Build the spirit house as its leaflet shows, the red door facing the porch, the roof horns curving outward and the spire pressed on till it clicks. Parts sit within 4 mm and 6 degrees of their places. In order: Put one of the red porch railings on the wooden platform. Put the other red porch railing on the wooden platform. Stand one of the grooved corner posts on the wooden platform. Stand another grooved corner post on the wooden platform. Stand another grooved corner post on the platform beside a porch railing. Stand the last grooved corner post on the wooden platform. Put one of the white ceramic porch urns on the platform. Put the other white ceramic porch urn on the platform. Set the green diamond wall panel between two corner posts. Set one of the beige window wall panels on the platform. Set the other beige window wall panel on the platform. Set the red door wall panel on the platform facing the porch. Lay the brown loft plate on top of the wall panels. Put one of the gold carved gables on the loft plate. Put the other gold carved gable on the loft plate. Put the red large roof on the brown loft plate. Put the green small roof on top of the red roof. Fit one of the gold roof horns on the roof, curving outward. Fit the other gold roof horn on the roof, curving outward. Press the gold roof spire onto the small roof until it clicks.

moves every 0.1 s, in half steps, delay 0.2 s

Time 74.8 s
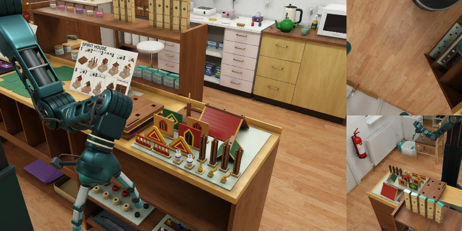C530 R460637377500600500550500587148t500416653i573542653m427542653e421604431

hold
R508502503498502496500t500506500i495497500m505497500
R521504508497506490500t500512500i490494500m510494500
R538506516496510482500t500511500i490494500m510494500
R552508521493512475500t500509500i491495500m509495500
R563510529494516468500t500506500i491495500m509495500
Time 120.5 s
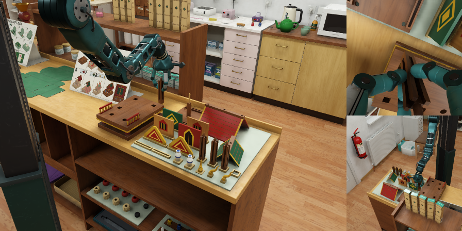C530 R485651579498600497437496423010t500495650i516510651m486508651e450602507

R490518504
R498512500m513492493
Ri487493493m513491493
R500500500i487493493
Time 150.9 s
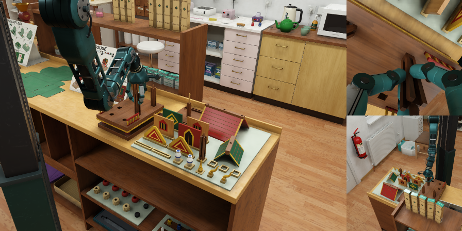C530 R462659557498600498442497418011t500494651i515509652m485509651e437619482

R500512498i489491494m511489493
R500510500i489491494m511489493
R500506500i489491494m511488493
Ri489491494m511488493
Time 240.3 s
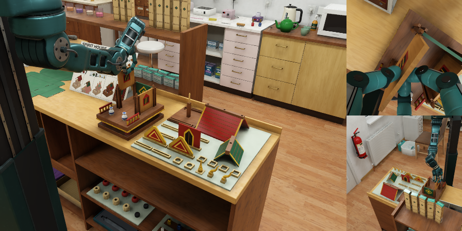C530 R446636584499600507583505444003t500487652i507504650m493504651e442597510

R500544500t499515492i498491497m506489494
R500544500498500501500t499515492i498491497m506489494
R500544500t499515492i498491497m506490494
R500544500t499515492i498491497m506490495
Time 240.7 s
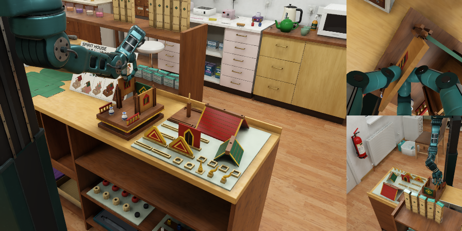C530 R446645584498600506583505444003t500487652i507504650m493504651e441599509

R500544500t499515492i498491497m506490495
R500534500t499515492i498491497m506490495
R500520500t499515492i498491497m506490495
R500510500t499515492i498491497m506490495
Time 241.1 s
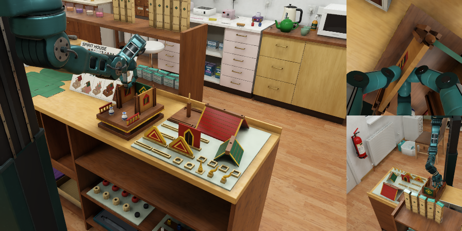C530 R446654584498600506583505444003t500487652i507504650m493504651e441600508

Rt499515492i498491497m506490494
Rt499515492i498491497m506490494
Rt499515492i498491497m506490495
Rt499515492i498491497m506490495
Rt500508497i499496499m503495498
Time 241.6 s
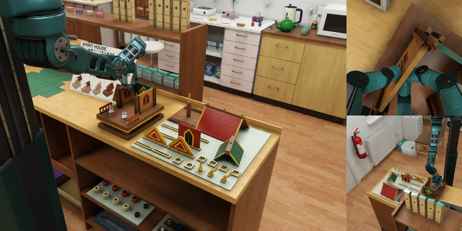C530 R446655584498600506583505444003t500487652i507504650m493504651e441600508

Rt500499500i499500500m500500499
Ri501500500m499500500
Rt500499500i502501500m499501500
Rt500499499i503501500m498501500
Rt500498499i503502500m497502500
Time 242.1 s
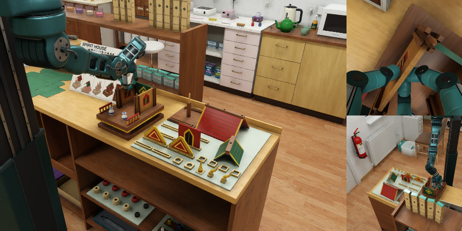C530 R446655584498600506583505444006t500484653i508505650m492504651e441600508

Rt500495499i507504501m491505500
Ri507504502m492505501
Rt500498501
hold
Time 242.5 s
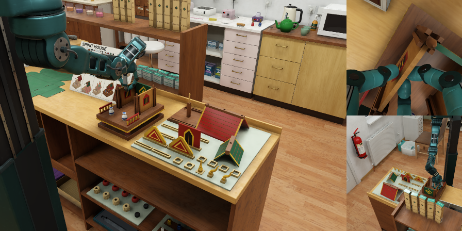C530 R446655584498600506583505444016t500480652i513508650m487507651e441600508

R500494500
R499482498i501501501
R502462499500502500500
R507440496498504501500
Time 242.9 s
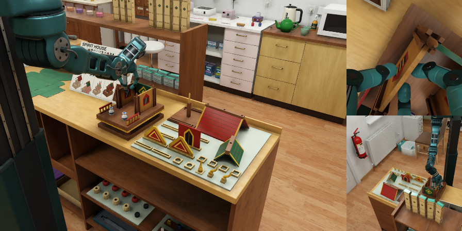C530 R446655584498600506583505444023t500480653i517510652m483510652e441600508

R522436483498512501500
R542452461498526501500
R556478443498536501500
R563498438498538501500
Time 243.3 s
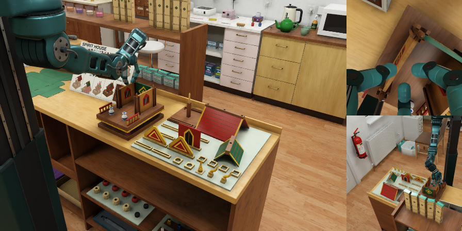C530 R449643582498600506579505439024t500480653i518510653m483510652e443603506

R563512438498538501500
R562516441497538499500
R562516441496538500500
R560516442497538502500
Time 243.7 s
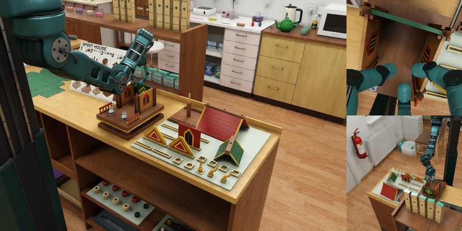C530 R462643568499600506558505419024t500480653i518510653m483510652e447614496

R562516441498540501500
R562516441497540499500
R562514441497538499500
R562516441497538499500
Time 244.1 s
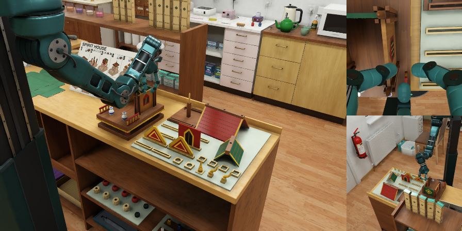C530 R476646556499600504532504405024t500480653i518510653m483510652e451621487

R563516443497538499500
R563516443497538499500
R562516441498538501500
R562514441498538501500
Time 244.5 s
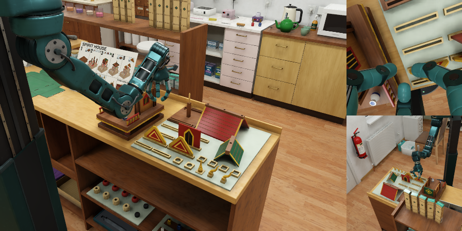C530 R489649543500600503504503400024t500480653i518510653m483510652e454625479

R562514441497538499500
R562514441497538499500
R560516442497538499500
R560516442497538499500
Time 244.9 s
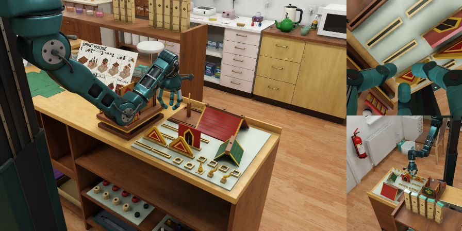C530 R503653530500600502475501403024t500480653i518510653m483510652e457627472

R556518447497536499500
R550520456497530499500
R534526468500520500500
R518528484500512500500
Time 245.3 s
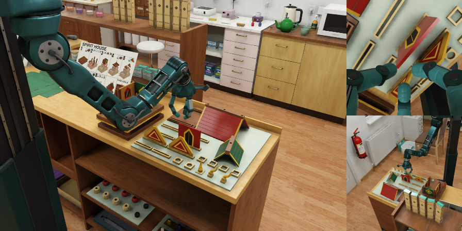C530 R515657518499600500450500414024t500480653i518510653m483510652e459628467

R505524492
R501512497
hold
hold
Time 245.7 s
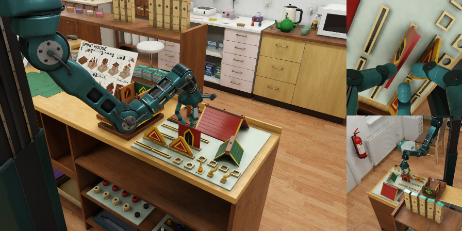C530 R519662514499600500443499418024t500480653i518510653m483510652e459629465

R501514502t500498500i502501500m497502501
R502528503501500497500t500497500i503502500
R502536503m497502500
R501536502
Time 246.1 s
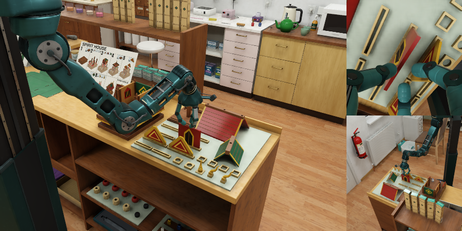C530 R519664515499600500443499418026t500479653i518511653m482511653e458630465

R500530500
R499520498
R500508500
hold
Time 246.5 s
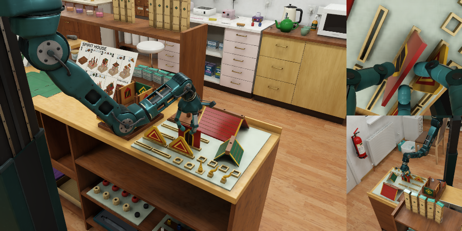C530 R519671515500600500443500418030t500477653i521512653m480512652e457631464

hold
hold
Rt500506500i495497500m504498500
hold
Rt500506500i495497500m504498500
